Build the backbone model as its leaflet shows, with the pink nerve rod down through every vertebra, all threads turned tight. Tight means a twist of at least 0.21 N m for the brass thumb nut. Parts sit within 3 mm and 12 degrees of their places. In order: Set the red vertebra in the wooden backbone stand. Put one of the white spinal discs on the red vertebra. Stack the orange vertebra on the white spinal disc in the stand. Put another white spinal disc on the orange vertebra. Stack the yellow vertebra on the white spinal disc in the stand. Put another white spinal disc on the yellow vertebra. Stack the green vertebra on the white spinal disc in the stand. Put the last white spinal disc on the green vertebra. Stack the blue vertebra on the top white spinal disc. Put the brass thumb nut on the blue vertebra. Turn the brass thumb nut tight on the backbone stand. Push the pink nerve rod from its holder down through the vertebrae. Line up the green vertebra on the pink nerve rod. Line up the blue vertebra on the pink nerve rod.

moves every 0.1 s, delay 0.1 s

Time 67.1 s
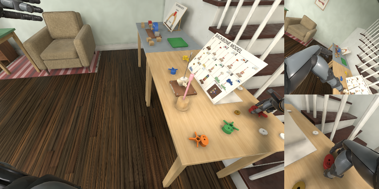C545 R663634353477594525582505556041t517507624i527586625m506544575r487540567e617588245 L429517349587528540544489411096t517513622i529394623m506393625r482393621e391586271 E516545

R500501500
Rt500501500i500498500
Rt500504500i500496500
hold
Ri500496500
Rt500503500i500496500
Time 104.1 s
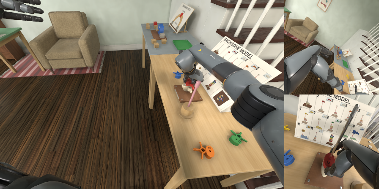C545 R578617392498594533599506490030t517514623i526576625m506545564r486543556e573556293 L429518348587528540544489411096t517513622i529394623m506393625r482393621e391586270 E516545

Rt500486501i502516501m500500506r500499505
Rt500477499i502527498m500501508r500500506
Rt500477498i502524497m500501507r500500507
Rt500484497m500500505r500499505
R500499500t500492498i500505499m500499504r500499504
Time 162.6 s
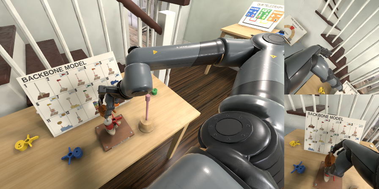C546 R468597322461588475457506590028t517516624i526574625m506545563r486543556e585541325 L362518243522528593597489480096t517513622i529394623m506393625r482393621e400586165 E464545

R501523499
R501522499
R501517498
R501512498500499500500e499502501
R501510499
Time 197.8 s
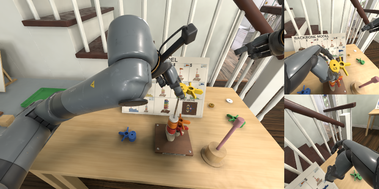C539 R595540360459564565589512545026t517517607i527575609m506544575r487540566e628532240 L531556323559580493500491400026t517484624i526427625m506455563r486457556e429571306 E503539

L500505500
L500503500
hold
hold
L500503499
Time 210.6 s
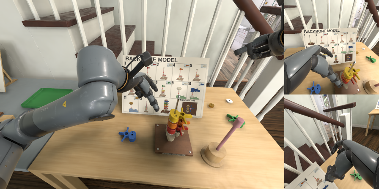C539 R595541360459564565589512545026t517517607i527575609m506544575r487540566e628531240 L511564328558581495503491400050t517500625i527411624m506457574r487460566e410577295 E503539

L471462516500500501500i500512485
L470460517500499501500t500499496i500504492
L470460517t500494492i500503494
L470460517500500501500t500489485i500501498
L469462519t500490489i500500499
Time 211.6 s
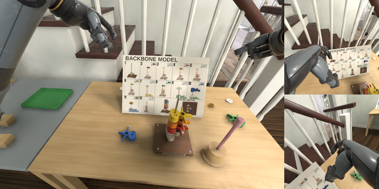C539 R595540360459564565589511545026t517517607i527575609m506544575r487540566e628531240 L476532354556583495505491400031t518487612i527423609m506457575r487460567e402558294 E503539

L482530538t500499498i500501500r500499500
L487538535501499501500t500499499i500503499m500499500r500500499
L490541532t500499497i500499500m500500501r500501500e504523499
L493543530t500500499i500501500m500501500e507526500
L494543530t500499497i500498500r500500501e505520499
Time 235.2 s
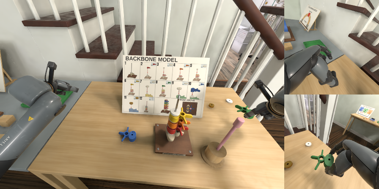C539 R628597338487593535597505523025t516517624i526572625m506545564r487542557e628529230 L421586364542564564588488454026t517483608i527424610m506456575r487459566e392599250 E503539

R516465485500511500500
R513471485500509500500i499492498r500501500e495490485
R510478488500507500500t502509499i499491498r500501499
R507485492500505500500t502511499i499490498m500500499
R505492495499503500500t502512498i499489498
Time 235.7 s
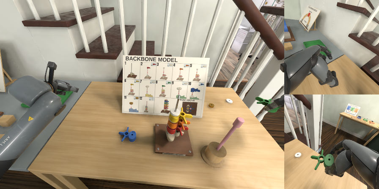C539 R635583331492593537600505508025t517517624i526572625m506545564r486543557e625523224 L421586364542564564588488454026t517483608i527424610m506456575r487459566e392599250 E503539

hold
hold
Rt502508499i499491498
Rt501506499i499492498
R500499499 L500498500
R500494499i499493499m500500501e500494500 L500494500e500495500
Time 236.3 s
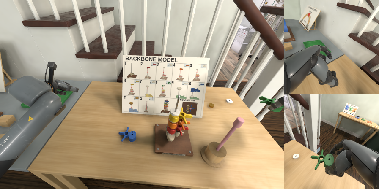C539 R635582330492593536600505507025t516517623i526572625m506545563r486543557e624523223 L421586364542564564588488454026t517483608i527424610m506456575r487459566e392599250 E503539

R499488500t502508499e500487500 L500488499e500488499
R500482500e500482500 L500482499e500482499
R500477500e500480500 L500478500e500479501
R500472500e499478499 L500473500e500478503
R500476500e499479499 L500475500e500479502
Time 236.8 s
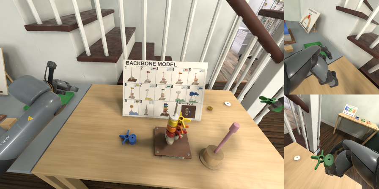C539 R635580330492593536600505507025t517517623i526572625m506545564r486543557e624522223 L422585364542564564588488454026t517483608i527424610m506456575r487459566e392597251 E503539

R500480500e500480500 L500479500e500480500
R500480500e500480500 L500481500e500480499
R500479500e500479500 L500480500e500480499
R499480500e500479500 L499480500e500479499
R499480500e500479500 L499480500e500479499
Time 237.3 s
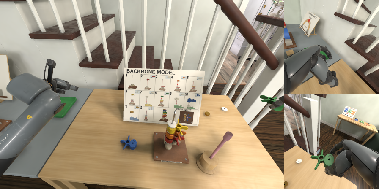C539 R635580330492593536600505507025t517517623i526572625m506545564r486543557e624522223 L422584364542564564588488454026t517483608i527424610m506456575r487459566e392597251 E503539

R500478500e500479500 L500479499e500479500
R500479500e500479500 L500479499e500480500
R500480500e500480500 L500480500e500480500
R500480500e500480500 L500480500e500480500
R500480500e500480499 L500480500e500480500
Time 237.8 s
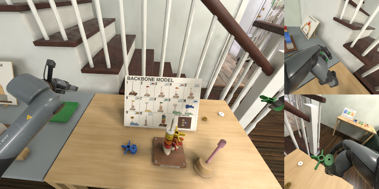C539 R635580330492593536600505507025t517517623i526572625m506545564r486543557e624522223 L421584364542564564588488454026t517483608i527424610m506456575r487459566e392597251 E503539

R500481499e500480500 L500481500e500480499
R500485499e500480500 L500485500e500481497
R500491500e500486501 L500492500e501488497
L500497500e501496499
hold
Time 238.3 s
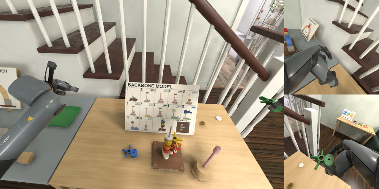C539 R635582330492593536600505507025t517517623i526572625m506545564r486543557e624523224 L421586364542564564588489454026t517483608i527424610m506456575r487459566e392599250 E503539

hold
hold
hold
R495497503501506500500
R489495507500511500500
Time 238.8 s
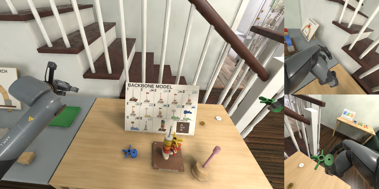C539 R634581331494593537600505503025t517517623i526572625m506545564r486543557e625524225 L421586364542564564588489454026t517483608i527424610m506456575r487459566e392599250 E503539

R485495511499514500500t501508499i499492498
R483494513500517500500t501510499i499490498
R481494513500518500500t501512499i499489498m500500499
R481493513500518500500t502513498i499488497
R481493512500518499500t502515498i499486497
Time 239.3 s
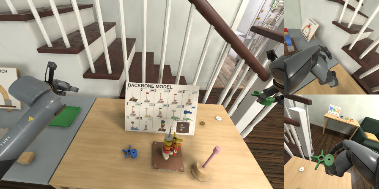C539 R625578337505593537596506472024t516518624i526572625m506545564r486543557e629536243 L421586364542564564588489454026t517483608i527424610m506456575r487459566e392599250 E503539

R480494511500518499500t503516497i499484496
R480495508500516500500e492507534
R480497506499514500500e489487526
R479496504500514500500e485472523
R476495501500515500500e483469521
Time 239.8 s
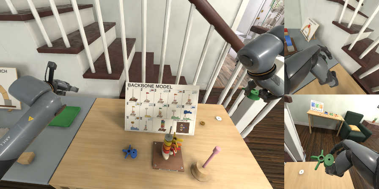C539 R615575341516593534583506445024t516518623i526572625m506545563r486543557e624535261 L421585364542564564588489454026t517483608i527424610m506456575r487459566e392599250 E503539

R472496497500515500500e480468520
R466499491500516500500e478468518
R460500485500517500500e477470517
R456501481500518500500e476474517
R454502479499519501500e476479517
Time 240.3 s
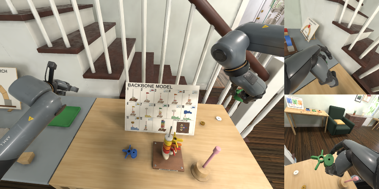C539 R595575335527592528561506421024t516518623i526572625m506545563r486543557e612518271 L421586364542564564588489454026t517483608i527424610m506456575r487459566e392599250 E503539

R454502479499518501500e477485517
R454503481499518501500e478489516
R453504481499518501500e475488516
R452505482500518501500e472486515
R451508484500518501500e474493516
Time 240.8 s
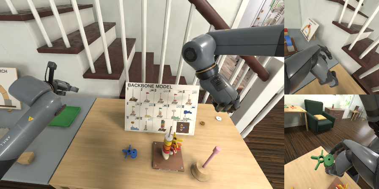C539 R569576324535592517531506405024t516518623i526572625m506545563r486543557e598510279 L421586364542564564588489454026t517483608i527424610m506456575r487459566e392599250 E503539

R451511487499518501500e477502519
R452515491499518502500e477507520
R452518493500517502500
R452520495500517502500
R453520497500517502500
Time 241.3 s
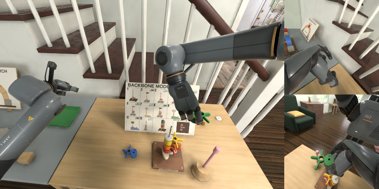C539 R543584319538592505497506400024t516518623i526572625m506545563r486543557e584513290 L421585364542564564588488454026t517483608i527424610m506456575r487459566e392599250 E503539

R459519498500515501500
R466516498500512501500
R476511498500508502500
R486507499500505502500
R493504499
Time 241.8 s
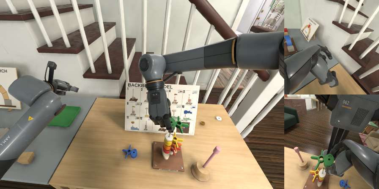C539 R527591318538592497477506403024t516518623i526572625m506545563r486543557e576519297 L422585364542564564588488454026t517483608i527424610m506456575r487459566e392599250 E503539

R497502499500501501500
hold
R500501500500500501500
hold
R500500500
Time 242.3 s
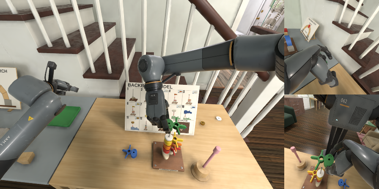C539 R526592318537593496476506403024t516518623i526572625m506545563r486543557e576519297 L421585364542564564588488454026t517483608i527424610m506456575r487459566e392599250 E503539

hold
hold
R505500504500500499500
R509502508
R510503509500500499500e499500501
R510504508500500498500
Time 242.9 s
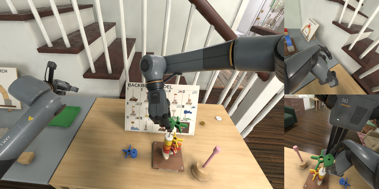C539 R529593321538592496476506403024t516518623i526572625m506545563r486543557e576520297 L421585364542564564588488454026t517483608i527424610m506456575r487459566e392599250 E503539

R506504505
R503505502
R501505500
R500506500
R500506500
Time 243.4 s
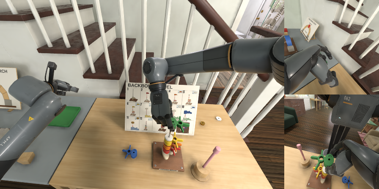C539 R531596322539592496476506403024t516518623i526572625m506545563r486543557e575521298 L421586364542564564588488454026t517483608i527424610m506456575r487459566e392599250 E503539

R500505500
hold
hold
hold
R500504499
R500507500
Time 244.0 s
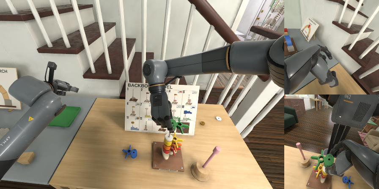C539 R531598322539592496476506403024t516518623i526572625m506545563r486543557e575522298 L421586364542564564588488454026t517483608i527424610m506456575r487459566e392599250 E503539

R500508500t504516497
R500508500
R500509499
R500509499
R500511500
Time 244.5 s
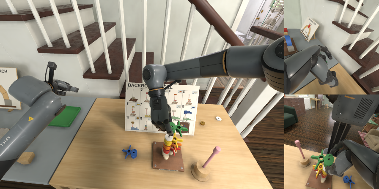C539 R531603322539592496476506403024t517518623i526572625m506545563r486543557e575525299 L421586364542564564588488454026t517483608i527424610m506456575r487459566e392599250 E503539

R500512500
R500515500
R500518500
R501516500
R501511499
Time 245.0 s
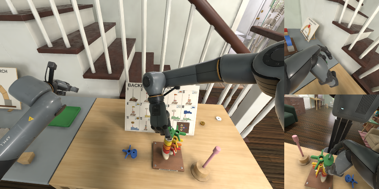C539 R531611322540592496476506403024t517518623i526572625m506545563r486543557e574529301 L421586364542564564588488454026t517483608i527424610m506456575r487459566e392599250 E503539

R500508499
R500507500500501500500t502512498i499488497
R500504500t501504499i500496499
Rt500499500i500501500
Rt500499500i500501500
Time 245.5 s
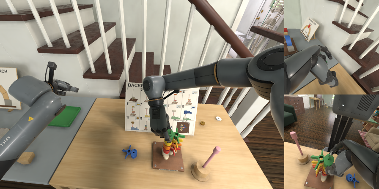C539 R531614322540592496475506403026t517517623i526573625m506545563r486543557e573531302 L421586364542564564588488454026t517483608i527424610m506456575r487459566e392599250 E503539

Rt500498500i500502500
Rt500498500i500502500
Rt501495500i501507500m500500502r500499502
Rt500492500i501509500m500499505r500499505
Rt500494500m500498507r500497507
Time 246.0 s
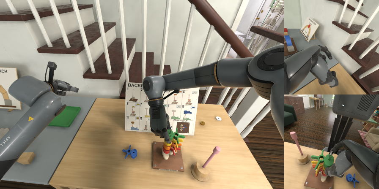C539 R531614322539592496475506403034t517512623i527580625m506545565r487542558e574531302 L421586364542564564588488454026t517483608i527424610m506456575r487459566e392599250 E503539

Rt500497500m500499508r500498506
Rm500500506r500499505
Rm500501504
Rr500500502
Rm500500501
Rm500500501r500500501
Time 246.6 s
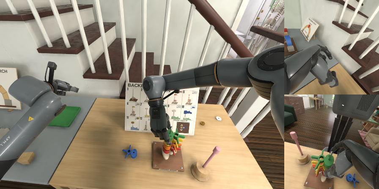C539 R531614322539592496475506403038t517509623i527583625m506544575r487540566e574531302 L421586364542564564588488454026t517483608i527424610m506456575r487459566e392599250 E503539

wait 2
R497496500
R493490501
R487485502
R482483502
R479481502e484492500
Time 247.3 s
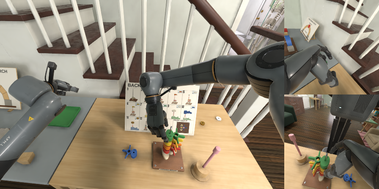C539 R526608323539592496475506403038t517509623i527583625m506544575r487540567e570529302 L421586364542564564588488454026t517483608i527424610m506456575r487459566e392599250 E503539

R477482503
R482486502
R489491501
R495496500
R499499500
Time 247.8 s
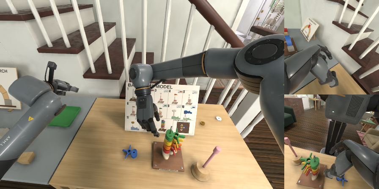C539 R518602324540592496475506403038t517509623i527583625m506544575r487540567e564527302 L422586364542564564588488454026t517483608i527424610m506456575r487459566e392599250 E503539

hold
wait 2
Rt500498501i501503501
Rt500491501i501511501
Rt500484500i502517500
Rt500482498i502517498
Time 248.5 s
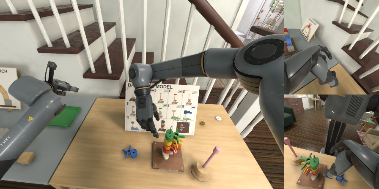C539 R518602324539592496475506403052t517501624i528594626m506544575r487540567e564527302 L421586364542564564588488454026t517483608i527424610m506456575r487459566e392599250 E503539

Rt500487497i501511497
Rt500493498
hold
hold
hold
R505499505500497500500t500503501i500499500
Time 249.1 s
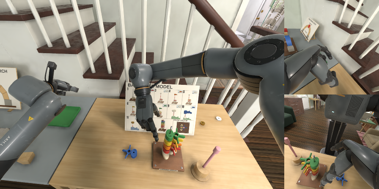C539 R518602324539592496475506403069t517487622i529601625m506544575r487540567e564527302 L421586364542564564588488454026t517483608i527424610m506456575r487459566e392599250 E503539

R511499510500494500500t500508502i499494500
R518499516500491499500t500511502i499491500
R525498523500487499500t500510501i499492499
R530498527500484499500t500510498i499492495
R534498527500482498500t500510493i499490489
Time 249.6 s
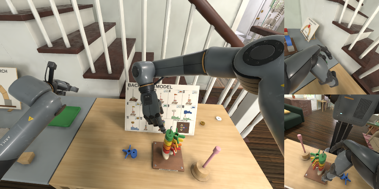C539 R527601333540592502492506401052t517499624i528590625m506544575r487540567e564528302 L421586364542564564588488454026t517483608i527424610m506456575r487459566e392599250 E503539

R539499523501481497500t500511488i499488484
R541500518501481498500t500512486i499493489
R543501512501482499500t500504499i500500501m500500499r500500499
R545503506501482499500t500500498i500500498m500499500r500500501e521485491
R547504501501482498500t500501498i500500499m500499500r500500501
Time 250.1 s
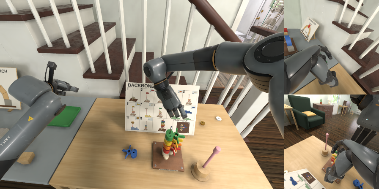C539 R549601343539590517526507404032t517513613i527579613m506544574r487540566e572523299 L421586364542564564588488454026t517483608i527424610m506456575r487459566e392599250 E503539

R547505498501482498500t501504497i500496497m500500499r500500499
R548506497501482499500t500500497i500500498m500501500r500500499
R548506497501482499500t500499500i500500499
R547508498501482498500t500503500i500497499m500500499r500500499e534496482
R546510500501482499500t500499500i500499500m500500501r500500501e538504481
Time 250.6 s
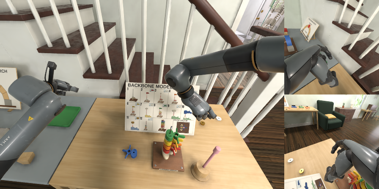C539 R575604343533589532558508419031t517514610i527577609m506544574r487540566e589517290 L421585364542564564588488454026t517483608i527424610m506456575r487459566e392599250 E503539

R546513503501482499500t500504499i500496498m500500499r500500499e538510480
R546516506501482499500t500500497i500502499m500500501r500500501e536514480
R545520510502483499500i500502500e528513483
R543524513502483499500e521511486
R539527516501484499500e520518489
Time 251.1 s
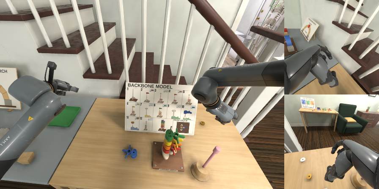C539 R600614347522588543582508443028t517516608i527577609m506544575r487540566e607523280 L421585364542564564588488454026t517483608i527424610m506456575r487459566e392599250 E503539

R536529519502485499500e516521494
R534532522502486499500
R530534524502486500500
R527535525502486500500
R526536526502487500500
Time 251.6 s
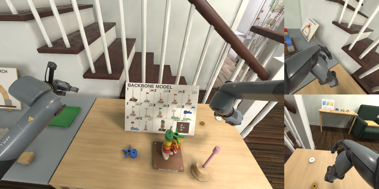C539 R619631360509586550595508468028t517516608i527577609m506544575r487540567e611535281 L421586364542564564588488454026t517483608i527424610m506456575r487459566e392599250 E503539

R526536526502488500500
R526535526502488500500
R523531523502489500500
R519526519502491500500
R513518514501494500500
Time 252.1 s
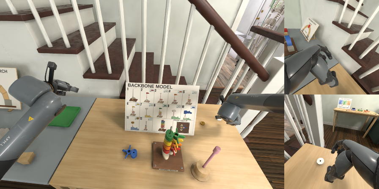C539 R633649373498585552599507491028t517516608i527577609m506544575r487540567e609551286 L421586364542564564588488454026t517483608i527424610m506456575r487459566e392599250 E503539

R507510509501496501500
R503505505
R501503502
hold
hold
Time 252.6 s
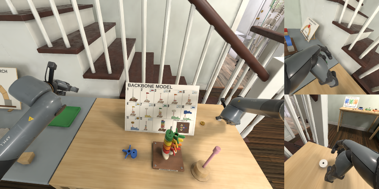C539 R636654377495585552600508496028t517516608i527577609m506544575r487540567e608555287 L421586364542564564588488454026t517483608i527424610m506456575r487459566e392599250 E503539

R500500500
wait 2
R499504504
R499509509
R498513513500500499500
R498515515
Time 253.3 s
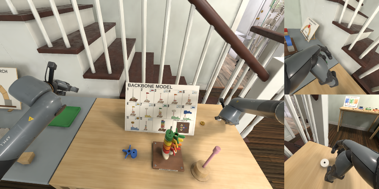C539 R635656380495585553600508496028t517516608i527577609m506544575r487540567e605560289 L421586364542564564588488454026t517483608i527424610m506456575r487459566e392599250 E503539

R498514512
R499511507501500500500
R500509504
R500508503
R500505501
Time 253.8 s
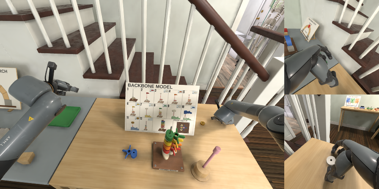C539 R635663384495585553600508496028t517516608i527577609m506544575r487540567e600569291 L421586364542564564588488454026t517483608i527424610m506456575r487459566e392599250 E503539

R500502500
hold
hold
Rt500505500i500495500
hold
Ri500495500
